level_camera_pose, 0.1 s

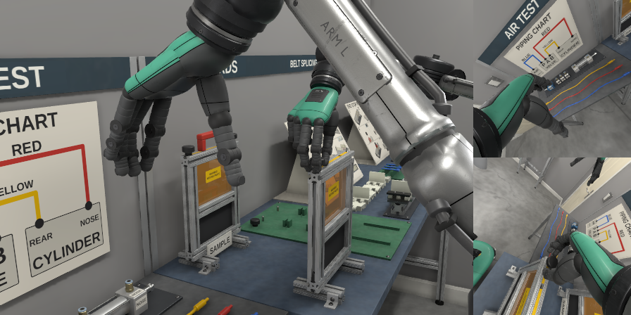R 147 188 803, 0 100 1, -56 1 -83, 35, tips 15 22 124, 24 72 125, 6 72 125, -10 40 66, -22 39 60. L -54 105 440, 0 100 0, 85 0 -52, 96, tips 15 12 123, 21 -106 124, 4 -106 125, -13 -107 122, -28 -104 102. Base. Camera 465, 0 21 98, 100 2 0
R537547451500600501444501417035t500500500i500500500m500500500r500500500l500500500 L486526360500600500585500448096t500500500i500500500m500500500r500500500l500500500 B500500500

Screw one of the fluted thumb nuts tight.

R537547450500600500492500400035r500500499
